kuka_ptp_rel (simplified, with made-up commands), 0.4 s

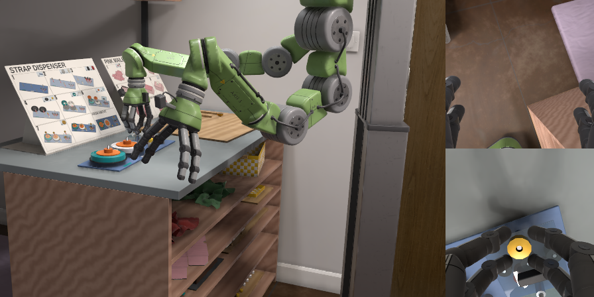R joints -2 45 29 25 137 123 -100, 679 -173 50, -1 0 -100, -50 -86 0, 17, tips 19 -16 147, 18 17 147, -18 17 146, -18 -17 146. L joints 45 -10 64 78 130 136 -130, 425 542 133, 30 30 -91, 82 -57 8, 126, tips 18 74 147, 18 -74 147, -18 -74 147, -18 74 147. Torso joints 676. Base. Camera 182 1621 449, 10 -96 -24, -99 -11 3

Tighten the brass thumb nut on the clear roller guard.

R: PTP_REL {A1 -0.02, A2 -0.49, A3 4.51, A4 -6.03, A5 1.97, A6 -3.30, A7 -38.56}
R: GRIP(5.6)
R: SET_thumb({thumb_x 0.0, thumb_y 6.6, thumb_z 0.0})
R: SET_index({index_x 0.0, index_y -5.7, index_z -0.1})
R: SET_middle({middle_x 0.0, middle_y -5.3, middle_z -0.1})
R: SET_ring({ring_x 0.0, ring_y 3.9, ring_z 0.0})
